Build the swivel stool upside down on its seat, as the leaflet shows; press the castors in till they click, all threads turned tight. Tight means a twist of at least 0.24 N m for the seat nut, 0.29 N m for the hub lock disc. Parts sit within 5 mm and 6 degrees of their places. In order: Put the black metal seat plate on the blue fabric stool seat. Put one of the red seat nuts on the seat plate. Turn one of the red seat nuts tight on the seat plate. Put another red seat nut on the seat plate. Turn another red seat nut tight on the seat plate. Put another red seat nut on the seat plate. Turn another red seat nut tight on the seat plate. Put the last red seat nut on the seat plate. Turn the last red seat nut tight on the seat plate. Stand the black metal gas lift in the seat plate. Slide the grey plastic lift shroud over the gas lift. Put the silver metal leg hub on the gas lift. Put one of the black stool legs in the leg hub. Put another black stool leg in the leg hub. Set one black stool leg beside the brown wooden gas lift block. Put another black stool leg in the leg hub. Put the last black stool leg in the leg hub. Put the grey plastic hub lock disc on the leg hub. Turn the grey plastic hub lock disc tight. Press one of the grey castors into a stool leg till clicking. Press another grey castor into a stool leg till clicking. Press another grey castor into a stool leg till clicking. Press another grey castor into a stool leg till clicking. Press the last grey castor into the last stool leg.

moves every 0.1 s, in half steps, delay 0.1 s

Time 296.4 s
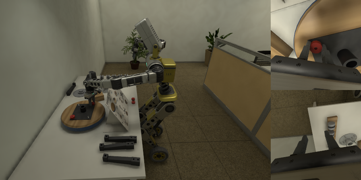C530 R496647693480598500516503401052e576598671 L408695514500600500451500413033e470623480

L499500498500604500500
L499500498500602500500
L499500498500602500500e498498501
L499500498500604500500
L499500498500604500500
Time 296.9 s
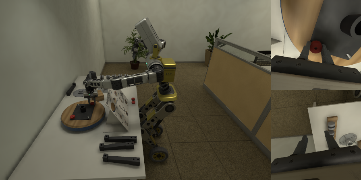C530 R496647693480598500516503401052e576598671 L408695514500600500400500492033e470623480

L499500498500604500500
L499500498500604500500e500496500
L499500498500604500500
L499500498500604500500
L499500498500602500500
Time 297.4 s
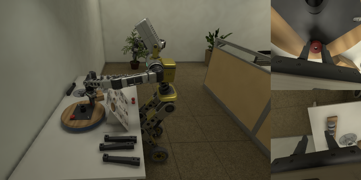C530 R496647693480598500516503401052e576598671 L408695514500600500439500579033e470623480

L499500498500602500500e499498502
L499500498500580500500
L499500498500540500500
hold
hold
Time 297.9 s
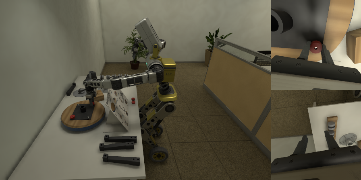C530 R496647693480598500516503401052e576598671 L408695514500600500509500600033e470624480

L499500498500498500512
hold
hold
L501500502500500500500
L501500502500494500500
